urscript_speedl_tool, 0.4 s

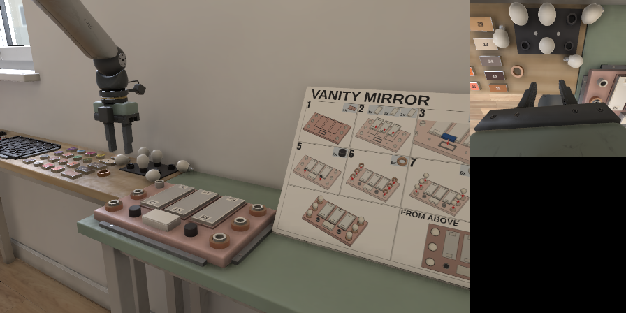R -305 247 876, 0 100 0, 90 0 -45, 45. Base. Camera 1061, 0 30 95, 100 1 0

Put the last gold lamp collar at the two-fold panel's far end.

speedl(in_tool([0.028, -0.193, 0.071, 0.00, 0.00, 0.00]), a=5)
rq_move(151)
set_base([0.000, 0.000, 0.000])
